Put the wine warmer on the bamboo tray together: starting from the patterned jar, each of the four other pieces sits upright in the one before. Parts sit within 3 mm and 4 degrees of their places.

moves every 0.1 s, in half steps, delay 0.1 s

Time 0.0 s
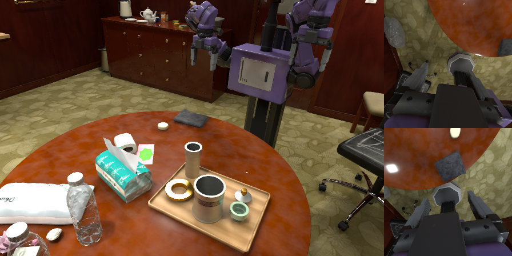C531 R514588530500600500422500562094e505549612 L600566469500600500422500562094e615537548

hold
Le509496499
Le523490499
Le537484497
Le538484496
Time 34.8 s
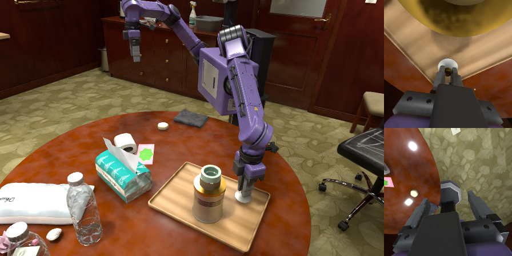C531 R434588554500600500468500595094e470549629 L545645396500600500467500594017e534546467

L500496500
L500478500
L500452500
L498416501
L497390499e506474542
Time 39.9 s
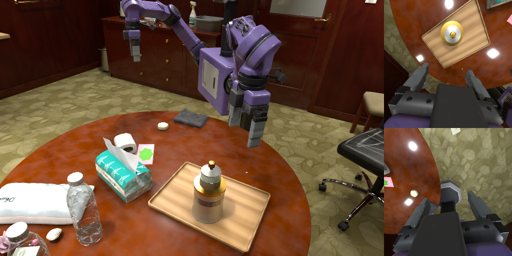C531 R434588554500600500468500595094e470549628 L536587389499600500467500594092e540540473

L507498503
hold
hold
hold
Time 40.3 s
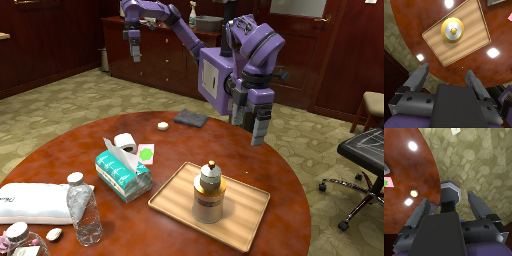C531 R434588554500600500467500595094e470549629 L537587390499600500467500595092e541540474

L500500500
hold
hold
hold
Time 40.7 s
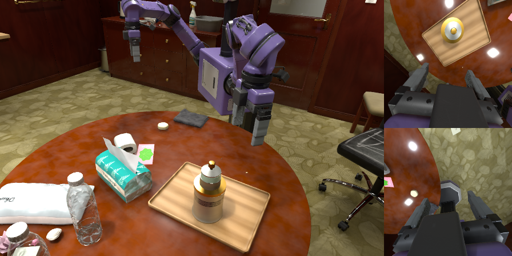C531 R434588554500600500467500595094e470549629 L537587390499600500467500595092e541540473

hold
hold
hold
hold
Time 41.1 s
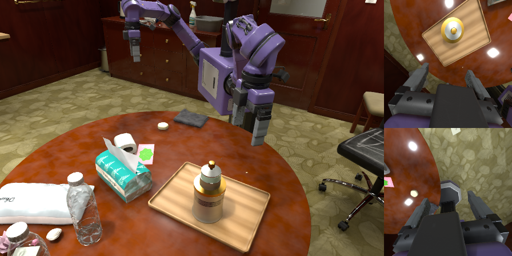C531 R434588554500600500467500595094e470549629 L537587390499600500467500595092e541540473

done
